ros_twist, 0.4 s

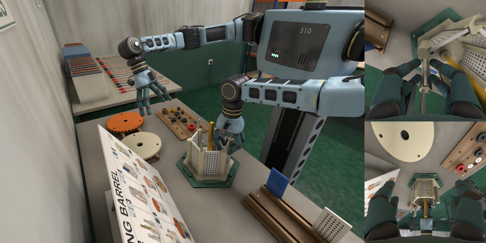R 566 -206 207, -20 37 -91, -87 -49 0, 112, tips 19 -66 131, 19 66 131, -19 66 131, -19 -66 131. L 417 48 114, -2 0 -100, 48 -88 -1, 15, tips 18 16 131, 19 -16 131, -19 -15 131, -19 16 131. Base. Camera 801 396 538, -42 -73 -54, -86 51 -1

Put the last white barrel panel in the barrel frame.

right_twist: {linear: {x: 0.000, y: 0.000, z: 0.000}, angular: {x: 0.00, y: 0.00, z: 0.00}}
right_gripper: {position: 0.112}
right_thumb: {thumb_x: 0.000, thumb_y: 0.000, thumb_z: 0.000}
right_index: {index_x: 0.000, index_y: 0.000, index_z: 0.000}
right_middle: {middle_x: 0.000, middle_y: 0.000, middle_z: 0.000}
right_ring: {ring_x: 0.000, ring_y: 0.000, ring_z: 0.000}
left_twist: {linear: {x: 0.000, y: 0.001, z: 0.122}, angular: {x: 0.00, y: 0.00, z: 0.00}}
left_gripper: {position: 0.015}
left_thumb: {thumb_x: 0.000, thumb_y: 0.000, thumb_z: 0.000}
left_index: {index_x: 0.000, index_y: 0.000, index_z: 0.000}
left_middle: {middle_x: 0.000, middle_y: 0.000, middle_z: 0.000}
left_ring: {ring_x: 0.000, ring_y: 0.000, ring_z: 0.000}
cmd_vel: {linear: {x: 0.000, y: 0.000}, angular: {z: 0.000}}
